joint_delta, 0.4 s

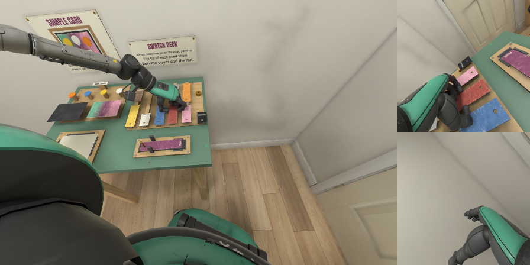R joints 52 40 -12 141 27 -74 118, 502 -129 1255, 63 78 -4, 78 -62 11, 96, tips 15 -12 123, 21 106 124, 4 106 125, -13 107 122, -28 104 102. L joints -36 120 12 101 -22 33 95, 470 308 809, 1 0 -100, -42 91 0, 19, tips 17 -23 106, 17 -70 107, 6 -44 73, -10 -40 65, -21 -40 58. Torso joints 208. Base. Head 23 47. Camera 144 31 1245, 50 27 -82, 38 -92 -7

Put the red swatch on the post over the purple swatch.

R500500501501500500500500i500500500r500500500 L561504469518494520520485t500496499i501504499m500500496r500500497l501500497 B500500500
